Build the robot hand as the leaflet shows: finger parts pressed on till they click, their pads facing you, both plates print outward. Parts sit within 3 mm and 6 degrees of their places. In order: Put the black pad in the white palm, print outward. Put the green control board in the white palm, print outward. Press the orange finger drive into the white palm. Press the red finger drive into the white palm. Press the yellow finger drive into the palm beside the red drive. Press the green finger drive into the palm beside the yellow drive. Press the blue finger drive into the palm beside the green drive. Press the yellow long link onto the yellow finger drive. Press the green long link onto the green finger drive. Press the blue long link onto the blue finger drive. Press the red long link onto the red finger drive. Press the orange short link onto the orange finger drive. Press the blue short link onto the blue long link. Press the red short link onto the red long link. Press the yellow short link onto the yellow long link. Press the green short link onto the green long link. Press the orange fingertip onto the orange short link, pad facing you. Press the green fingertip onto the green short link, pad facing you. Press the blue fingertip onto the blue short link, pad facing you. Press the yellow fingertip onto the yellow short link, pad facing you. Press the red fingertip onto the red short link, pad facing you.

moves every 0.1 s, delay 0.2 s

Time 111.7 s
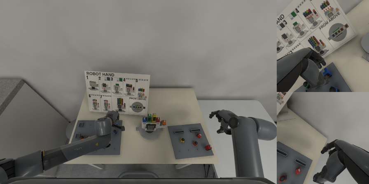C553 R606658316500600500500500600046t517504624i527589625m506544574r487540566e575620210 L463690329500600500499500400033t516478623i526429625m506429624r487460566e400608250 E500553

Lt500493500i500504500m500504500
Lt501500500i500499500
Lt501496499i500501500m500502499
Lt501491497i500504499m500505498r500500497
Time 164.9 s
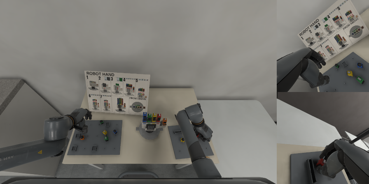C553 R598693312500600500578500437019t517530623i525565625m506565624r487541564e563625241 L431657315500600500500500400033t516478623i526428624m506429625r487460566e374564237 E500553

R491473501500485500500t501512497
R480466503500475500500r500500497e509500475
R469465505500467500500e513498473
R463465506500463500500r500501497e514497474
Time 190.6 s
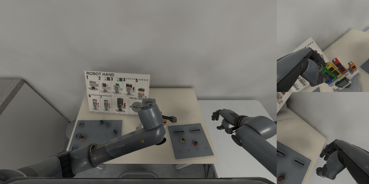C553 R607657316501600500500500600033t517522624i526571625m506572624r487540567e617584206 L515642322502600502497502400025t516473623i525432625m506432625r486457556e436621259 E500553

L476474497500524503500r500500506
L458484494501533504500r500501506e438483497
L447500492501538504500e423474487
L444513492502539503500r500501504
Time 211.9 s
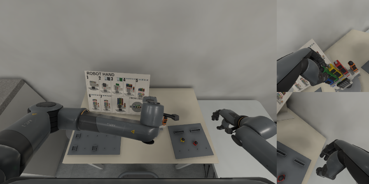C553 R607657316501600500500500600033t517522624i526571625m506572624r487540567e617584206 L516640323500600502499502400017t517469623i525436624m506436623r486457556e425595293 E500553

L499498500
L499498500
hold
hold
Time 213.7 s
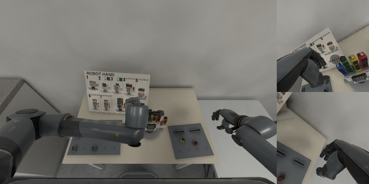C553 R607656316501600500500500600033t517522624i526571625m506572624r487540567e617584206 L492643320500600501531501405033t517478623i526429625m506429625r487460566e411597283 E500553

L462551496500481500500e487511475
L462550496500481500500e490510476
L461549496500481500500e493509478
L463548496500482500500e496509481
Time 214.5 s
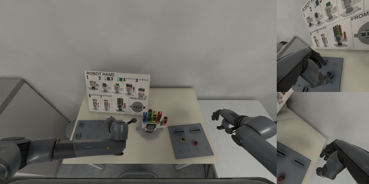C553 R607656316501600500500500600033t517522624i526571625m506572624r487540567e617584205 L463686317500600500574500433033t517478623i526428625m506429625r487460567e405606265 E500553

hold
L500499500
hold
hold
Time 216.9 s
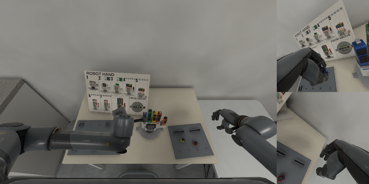C553 R607656316501600500500500600033t517522624i526571625m506572624r487540567e617584206 L485650320500600501531501405019t516471623i525435624m506436624r487459557e404596277 E500553

L541459505500518500500r500498499e520490526
L547473506500518500500e528494526
L541492505501514500500e526498519
L530506504501510500500
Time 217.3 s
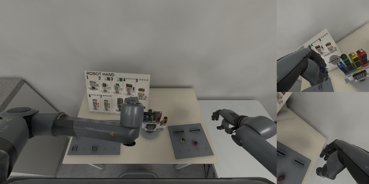C553 R607656316501600500500500600033t517522624i526571625m506572624r487540567e617584206 L501636322500600501508501400019t516471623i525435624m506436624r486457556e413592288 E500553

L515507502500506500500
hold
L499500500
hold
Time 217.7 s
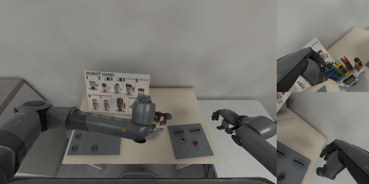C553 R607657316500600500500500600033t517522624i526571625m506572624r487540567e616584205 L509638323499600502498502400019t516471623i525435624m506436624r486457556e418592291 E500553

L500501500500500499500
L500502500499501499500
L500504500499502499500
L500505500
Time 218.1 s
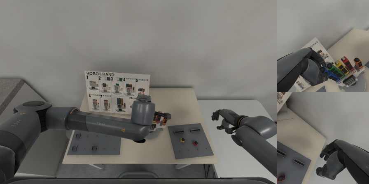C553 R607657316500600500500500600033t517522624i526571625m506572624r487540567e616584205 L509638323500600501497501400019t516471623i525435624m506436624r486457556e417592291 E500553

L499506499
L499506500
L500505500
L500504500
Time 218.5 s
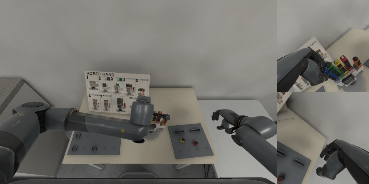C553 R607657316501600500500500600033t517522624i526571625m506572624r487540567e617584206 L509640323501600501496501400019t516471623i525435624m506436624r486457556e417593290 E500553

hold
hold
Lt502486496i500506499
Lt503477492i499511498m500510497r500501501
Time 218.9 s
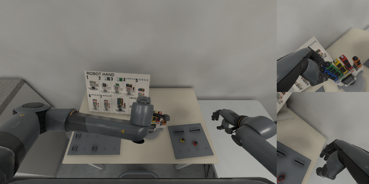C553 R607657316501600500500500600033t517522624i526571625m506572624r487540567e617584206 L509641323501600501496501400019t516471623i525435624m506436624r486457556e417593290 E500553

Lt503474490i499512497m500511496
L500503501t503473490i499514496m500513496
L499504501m500513495
L499505501t504474490r500499499
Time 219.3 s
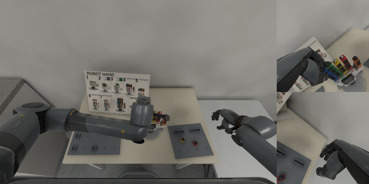C553 R607657316501600500500500600033t517522624i526571625m506572624r487540567e617584206 L509641323501600501496501400017t516469623i525435625m506436624r486458557e417593290 E500553

L499507500
L500508500
L500508501
L499508501
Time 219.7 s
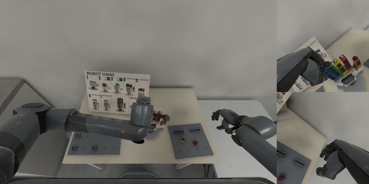C553 R607657316501600500500500600033t517522624i526571625m506572624r487540567e617584206 L509641323501600502496502400017t516470623i525436624m506437624r486457556e417593290 E500553

L499509500
L499510501
L500509501
L499509500
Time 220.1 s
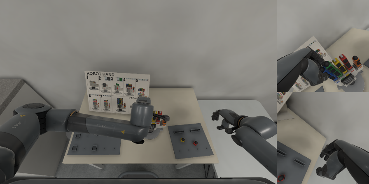C553 R607657316501600500500500600033t517522624i526571625m506572624r487540567e617584206 L509642323501600502496502400017t516470623i525436624m506437624r486457556e417594290 E500553

L499510501
hold
L499510501
hold
L499507501
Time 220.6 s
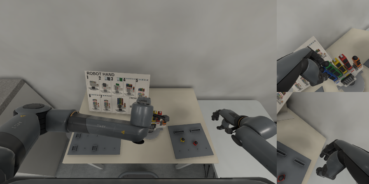C553 R607656317501600501500499600033t517522624i526571625m506572624r487540567e617584206 L509642323501600502496502400017t516470623i525436624m506437624r486457556e417594290 E500553

L499504501
L500501501
L500499501
L500499500
L500499500
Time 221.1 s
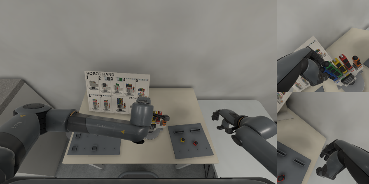C553 R607656316501600500500500600033t517522624i526571625m506572624r487540567e617584206 L509642323501600501496501400017t516470623i525436625m506437624r486457556e417594290 E500553

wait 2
Lt502486496i499507498m500507497
L500500501t500499500i500501500m500501500
L500501501t500501500i500499500m500499500
L500501500t500501500i500498500m500498500
L500500500t500501500i500497500m500497500
R499501500500499500500 L499497500t500502500i500497500m500497500
R492504498500492500500 L493486500t500506500i500495500m500494500r500502504e494492503
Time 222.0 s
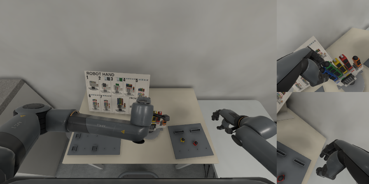C553 R607657316501600500500500600033t517522624i526571625m506572624r487540567e617584206 L509642323501600501496501400022t516473623i525434625m506434625r486457556e417594290 E500553

R483508495500483500500 L484477499r500501505e484487501
R474514492500475501500 L463484497499499500500t501503500r500501505e466485488
R468520491500470501500 L444499495r500501506e449482473
R464523490500466501500e519473538 L435510494500499500500e443478462
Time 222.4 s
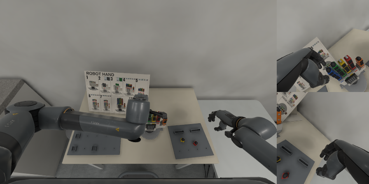C553 R598662314500600500471500596033t517522624i526571625m506572624r487540567e620578209 L497635322501600501497501400033t517478623i526429625m506429625r487458561e408589288 E500553

R463524489500464501500e517474548 L434515494500499501500r500501504e447473458
R464525488500464501500e512481551 L435517494499499501500e453468455
R467525488499465501500e504497543 L437518495499499500500e460464454
R467524489499465501500 L437518495500499500500r500500501e469460456
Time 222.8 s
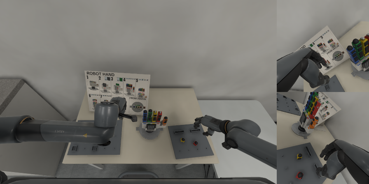C553 R585671309500600500431500573033t517522624i526571625m506572624r487540567e628568228 L473640319500600500498500400033t517478623i526429625m506429625r487459566e386577270 E500553

R465524489500465501500 L436518494500498500500e477459459
R474525492500473501500 L436518494e484459464
R486524496499482501500 L439518494
R494515499499491501500 L455522496500499500500
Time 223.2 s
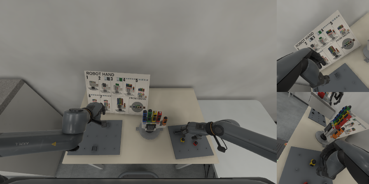C553 R572682305500600500406500533033t517522624i526571625m506572624r487540567e625578238 L445648317500600500499500400033t517478623i526429625m506429625r487459567e375560252 E500553

R498505500500497500500 L474525498
L489517499
hold
hold
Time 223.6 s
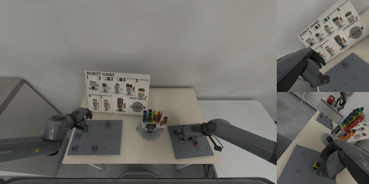C553 R570686305500600500403500525033t517522624i526571625m506572624r487540567e623582240 L431657315500600500500500400033t517478623i526429625m506429625r487459567e374556246 E500553

hold
hold
R499508499
R499516499
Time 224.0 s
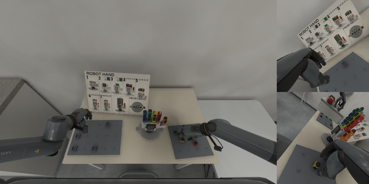C553 R570686305500600500403500525033t517522624i526571625m506572624r487540567e623582240 L432657316500600500500500400033t517478623i526429625m506429625r487459567e374556247 E500553

R499519499
R500517499t500503500i500498500m500498500
R500511499t500509500i499492500m500492500
Rt500506500i499494500m500494500
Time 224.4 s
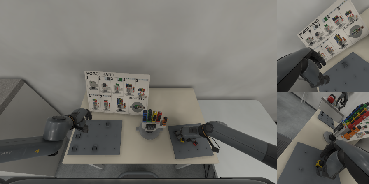C553 R570694305500600500403500525032t517523624i526571625m506571624r487540567e621588240 L432657316500600500500500400033t517478623i526429625m506429625r487459567e374556247 E500553

Rt500505499i500498499m500498499r500500499
Rt501509498i500497499m500497499r500500497
Rt501513496i500494498m500495498
R499497501500501500500t501511497r500500497
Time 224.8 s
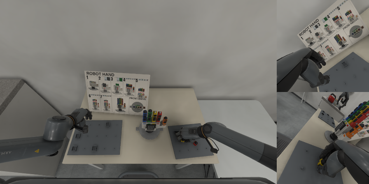C553 R570695305500600500403500525020t517530623i525566624m506566624r487541565e620588240 L432657316500600500500500400033t517478623i526429625m506429625r487459567e374556247 E500553

R497483502500506500500m500494498r500500497
R493467504500512500500r500500497
R483456506500519500500r500500497e509483481
R473450510500524500500r500500497e502496471
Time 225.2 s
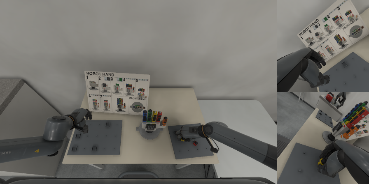C553 R569687305500600500406500534019t517531623i525566624m506565624r487541562e623583238 L432657315500600500500500400033t517478623i526429625m506429625r487459567e373556246 E500553

R468446512500527500500e494510466
R467444514501528500500r500501497e485524466
R468444514501529500500
R469443515501530499500
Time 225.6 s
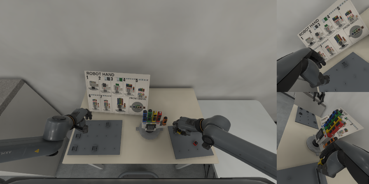C553 R554661311499600500429499570019t517531623i525566624m506565624r487541558e621586225 L432657316500600500500500400033t517478623i526429625m506429625r487459567e374556247 E500553

R469443515500530499500r500501499
R467445516500529500500
R460455517500528500500
R453467519500527499500
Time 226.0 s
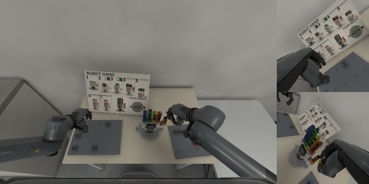C553 R539637317499600501466499594019t517531623i525566624m506565624r486542557e608604224 L432657316500600500500500400033t517478623i526429625m506429625r487459567e374556247 E500553

R456486517500523499500
R465503512500517499500
R480506506501509500500
R494502501501503500500
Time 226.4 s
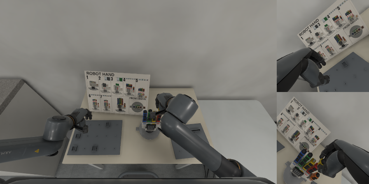C553 R523633323500600501496499600019t517531623i525566624m506565624r486542557e589618241 L432657315500600500500500400033t517478623i526429625m506429625r487459567e374556246 E500553

hold
hold
hold
hold
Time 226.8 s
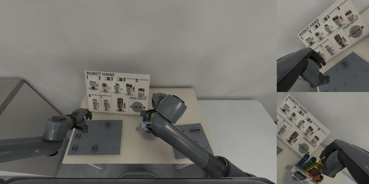C553 R522633323500600502497498600019t517531623i525566624m506565624r486542557e586619243 L431657316500600500500500400033t517478623i526429625m506429625r487459567e373556247 E500553

hold
R499500500
hold
hold
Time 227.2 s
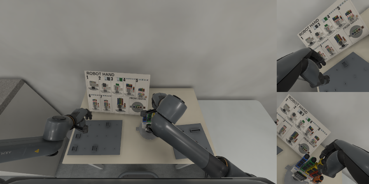C553 R522634323500600502497498600019t517531623i525566624m506565624r486542557e586619242 L432657316500600500500500400033t517478623i526429625m506429625r487459567e374556247 E500553

hold
hold
R500502499500499500500
R500505498500497500500
R501506498
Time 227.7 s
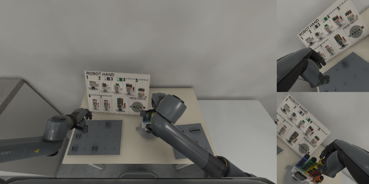C553 R522634323500600502497498600019t517531623i525566624m506565624r486542557e587619242 L432657316500600500500500400033t517478623i526429625m506429625r487459567e374556247 E500553

R501505499
R500505500
R499505500
R500504500
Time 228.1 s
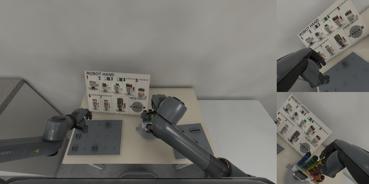C553 R522636323500600502494498600019t517531623i525566624m506565624r486542557e587619241 L432657316500600500500500400033t517478623i526429625m506429625r487459567e373556247 E500553

hold
hold
hold
Rt501517495i499490498m500492497
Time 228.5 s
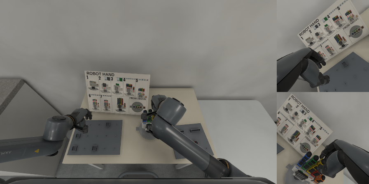C553 R522637323500600502495498600018t517530623i525565624m506565624r486542557e588619241 L432657316500600500500500400033t517478623i526429625m506429625r487459567e374556247 E500553

Rt502524491i499487496m500489495
Rt503525490i499487496m500488495
R501503500i499487496
R501504500t503525491
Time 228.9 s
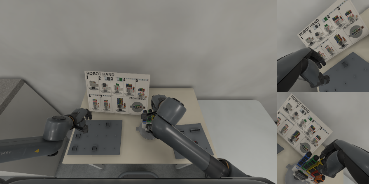C553 R522637323500600502495498600017t516531623i525565624m506565623r486542557e588619241 L432657316500600500500500400033t517478623i526429625m506429625r487459567e374556247 E500553

R501505500
R501506500
R501507500 L500500501
R501508500
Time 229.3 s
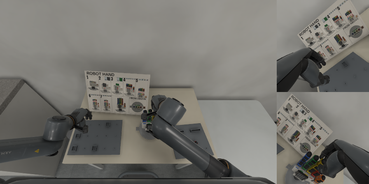C553 R522637323500600502494498600017t516531623i525565624m506564623r486542557e588619241 L432657316500600500500500400033t517478623i526429625m506429625r487459567e374556247 E500553

R501508500
R501508500
R501509500
R501510500
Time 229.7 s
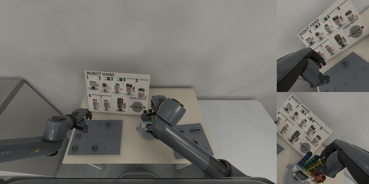C553 R522638323499600502494497600017t516531623i525565624m506564623r486542557e588619240 L432657316500600500500500400033t517478623i526429625m506429625r487459567e374556247 E500553

R501510500
R501509500
R501510500
hold
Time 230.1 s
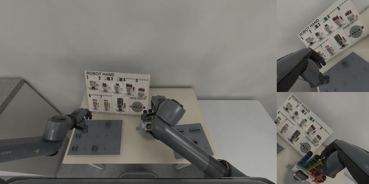C553 R522638323499600503494497600017t516531623i525565624m506564623r486542557e588619240 L432657316500600500500500400033t517478623i526429625m506429625r487459567e374556247 E500553

R501509500
R501506500
R501503500
R501500501
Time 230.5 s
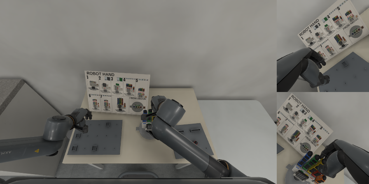C553 R522638323499600503495497600017t516531623i525565624m506564623r486542557e588619240 L432657316500600500500500400033t517478623i526429625m506429625r487459567e374556247 E500553

R501497500
hold
hold
hold
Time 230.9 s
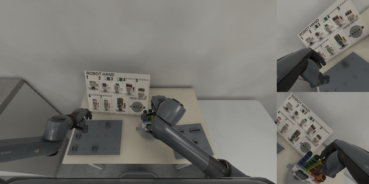C553 R522638322500600501495499600017t516531623i525565624m506565624r486542557e588619240 L432657316500600500500500400033t517478623i526429625m506429625r487459567e374556246 E500553

Rt503520493i499490497m500491497
R501499500t501507498i500497499m500497499
R500500500t500499500i500501500m500501500
R500500500t500499500i500501500
R500499500t500499500i500502500m500502500
R501496500500499500500t500498500i500502500m500502500
R501483500500494500500t500494500i500505500m500505500r500499502
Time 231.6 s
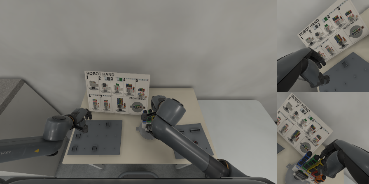C553 R522638323500600502495498600022t517529623i525567624m506567624r486542557e587619240 L432657316500600500500500400033t517478623i526429625m506429625r487459567e374556247 E500553

R503472499500489500500t500493500r500499505
R508477498500487500500t500495500i500502500r500498506
R513489496499488500500r500499506
R516496495499488500500r500499505e522488491
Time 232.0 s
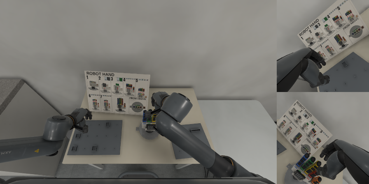C553 R524629322500600502481498598033t516522623i526571624m506571624r487541561e591617242 L432657316500600500500500400033t517478623i526429625m506429625r487459567e374556247 E500553

R516496495500488500500r500500504e516491486
R515495494500488501500e489508475
R514494495500489501500i500501500e448527465
R521504492499483500500e432527459
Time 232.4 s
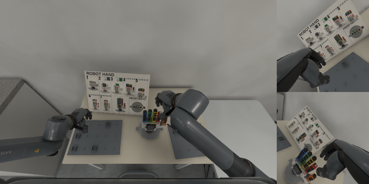C553 R531626320499600501461498592033t516522623i526571624m506572624r487540566e594615235 L431657316500600500500500400033t517478623i526429625m506429625r487459567e373556246 E500553

R532519488499474499500e465509463
R539530486500468499500e508493473
R543536486500464500500e529486483
R543540487500463501500e532485492
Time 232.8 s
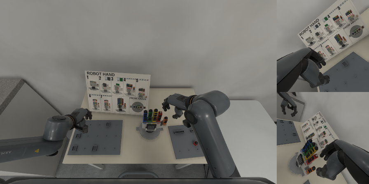C553 R544633316499600500433499574033t516522623i526572624m506572624r487540567e582621220 L432657316500600500500500400033t517478623i526429625m506429625r487459567e375556247 E500553

R540541487500462500500e531486501
R538541486500462500500e529486508
R537541486500462500500e527487514
R538541486500462500500e524488519
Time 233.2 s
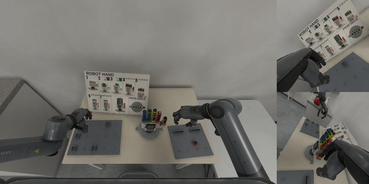C553 R563653309499600500402499520033t516522623i526572624m506572624r487540567e594614219 L431657316500600500500500400033t517478623i526429625m506429625r487459567e374556247 E500553

R540541486500461500500e521489522
R540541487500462500500e517489524
R539541487500462500500e514491525
R533539488500466500500
